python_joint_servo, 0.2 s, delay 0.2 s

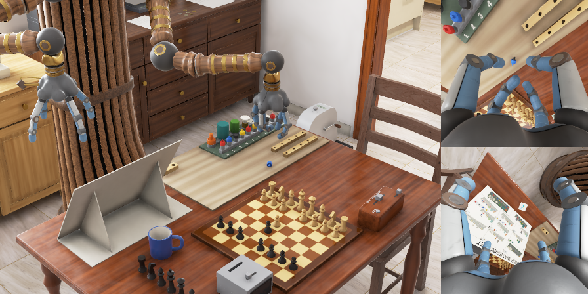R joints 96 78 -90 129 80 -97 -58, 450 -498 1089, 0 0 -100, 0 100 0, 195, tips 0 -110 179, 109 0 179, 0 109 179, -109 0 179. L joints -45 51 73 83 -51 -98 -114, 735 197 903, -2 4 -100, -9 99 4, 25, tips 0 47 179, 42 0 179, 0 3 156, -42 0 179. Torso joints 447. Base. Camera 2087 -1455 2042, -61 62 -49, 72 70 -1
right.servo_j([1.672, 1.357, -1.578, 2.245, 1.397, -1.698, -1.008])
right.gripper.move(0.195)
right.move_thumb(0.000, -0.110, 0.179)
right.move_index(0.109, 0.000, 0.179)
right.move_middle(0.000, 0.109, 0.179)
right.move_ring(-0.109, 0.000, 0.179)
left.servo_j([-0.780, 0.895, 1.275, 1.442, -0.895, -1.718, -1.985])
left.gripper.move(0.025)
left.move_thumb(0.000, 0.047, 0.179)
left.move_index(0.042, 0.000, 0.179)
left.move_middle(0.000, 0.003, 0.156)
left.move_ring(-0.042, 0.000, 0.179)
torso.move(0.447)
base.move(0.000, 0.000, 0.000)

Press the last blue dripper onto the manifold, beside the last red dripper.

right.servo_j([1.671, 1.357, -1.578, 2.246, 1.397, -1.698, -1.007])
left.servo_j([-0.745, 0.920, 1.230, 1.267, -1.025, -1.680, -1.712])
left.gripper.move(0.015)
left.move_middle(0.000, 0.013, 0.145)
